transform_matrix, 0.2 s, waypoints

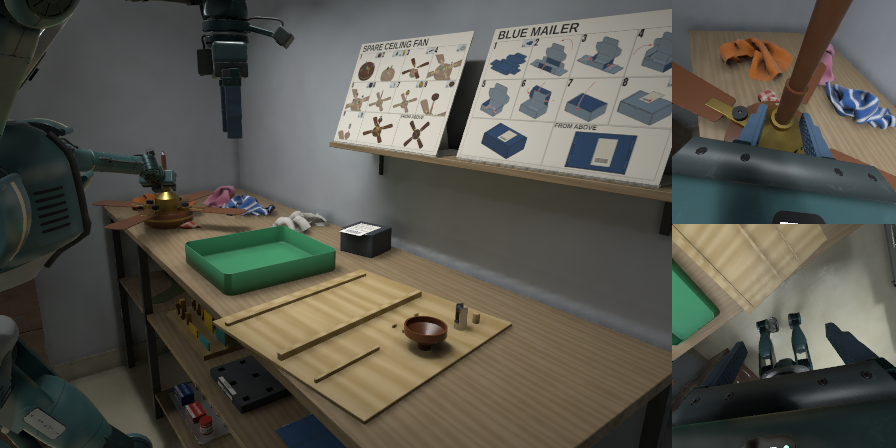R 405 -99 423, 0 0 -100, 0 -100 0, 110. L 234 924 142, 18 85 -49, 98 -20 1, 46. Base. Camera 352 -874 477, 27 93 -26, 96 -27 1
right matrix: 1.000 -0.001 0.000 0.405 -0.001 -1.000 0.001 -0.099 0.000 -0.001 -1.000 0.423; gripper: 0.110
left matrix: 0.085 0.980 0.179 0.234 0.486 -0.198 0.851 0.924 0.870 0.014 -0.493 0.142; gripper: 0.046
base: 0.000 0.000 0.000

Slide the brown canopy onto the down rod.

right matrix: 1.000 -0.001 0.000 0.405 -0.001 -1.000 0.001 -0.100 0.000 -0.001 -1.000 0.423
left matrix: 0.085 0.980 0.179 0.234 0.487 -0.198 0.851 0.924 0.869 0.015 -0.494 0.143
